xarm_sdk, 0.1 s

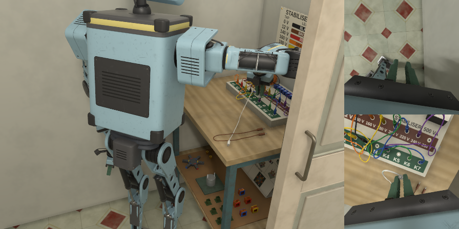R 366 -420 964, 23 -6 -97, -19 -98 2, 10. L 34 288 474, -15 21 -97, 88 47 -4, 20. Base. Camera -1049 -660 1682, 76 38 -52, 44 -90 -2
right.set_servo_cartesian([366.0, -419.6, 964.4, 179.0, -13.7, -10.8])
right.set_gripper_position(78)
left.set_servo_cartesian([33.7, 288.2, 473.6, -177.8, -14.9, 117.3])
left.set_gripper_position(157)
base.move(0.0, 0.0, 0.0)

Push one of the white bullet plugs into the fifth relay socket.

right.set_servo_cartesian([412.7, -428.0, 967.4, 178.7, -27.6, -23.0])
right.set_gripper_position(0)
left.set_servo_cartesian([33.8, 288.3, 473.5, -177.7, -14.9, 117.3])
base.move(-0.1, -0.1, 0.0)
